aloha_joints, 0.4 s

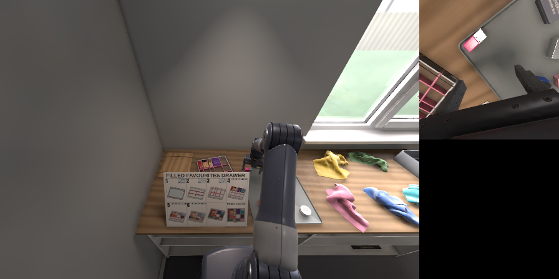R joints 14 60 69 0 51 4, 589 -126 92, 0 1 -100, -31 -95 -1, 93. Torso joints 589. Base. Camera 27 152 825, 77 -1 -64, -1 -100 0
[0.237, 1.051, 1.204, 0.008, 0.884, 0.072, 0.85, 0.589, 0.000, 0.000, 0.000]

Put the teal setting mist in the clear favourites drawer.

[0.436, 1.046, 1.221, 0.001, 0.868, 0.058, 0.85, 0.589, 0.000, 0.000, 0.000]
